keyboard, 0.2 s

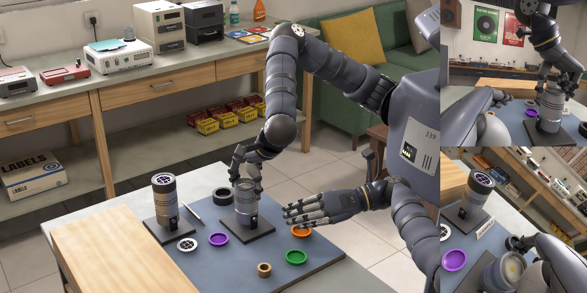R 37 678 1055, 0 100 0, -60 0 80, 67, tips 16 6 124, 24 88 125, 6 88 125, -10 41 63, -22 39 57. L 166 706 993, -72 57 39, 67 41 63, 96, tips 15 12 123, 21 -106 124, 4 -106 125, -13 -107 122, -28 -104 102. Camera 814, -2 47 88, 100 5 0

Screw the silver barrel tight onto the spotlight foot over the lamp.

R> w1 q22 x1 ring 0 -1 2 little 0 0 1
